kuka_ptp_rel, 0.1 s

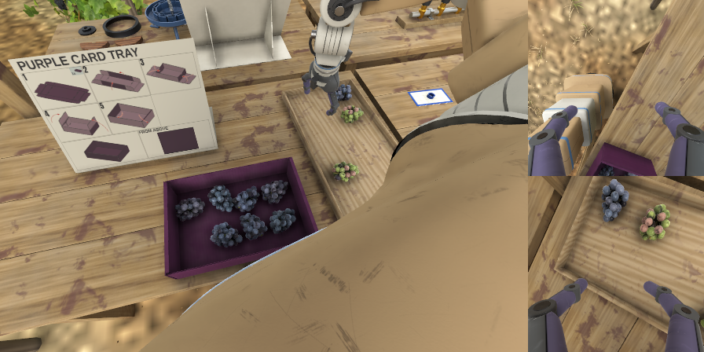R joints 109 64 -128 101 -69 -14 -52, 377 -520 105, 15 -26 -95, -99 2 -16, 79, tips 0 -49 146, 0 47 146. L joints 125 51 -122 131 -73 13 -13, 300 321 191, 0 0 -100, 100 2 0, 111, tips 0 64 146, 0 -63 147. Torso joints 551. Base. Head -40 59. Camera 69 -45 584, 38 -33 -86, -65 -76 0

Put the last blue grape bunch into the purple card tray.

R: PTP_REL {A1 -1.76, A2 2.58, A3 2.12, A4 -6.31, A5 1.97, A6 0.74, A7 -9.16}
R: GRIP(79.9)
L: GRIP(111.0)
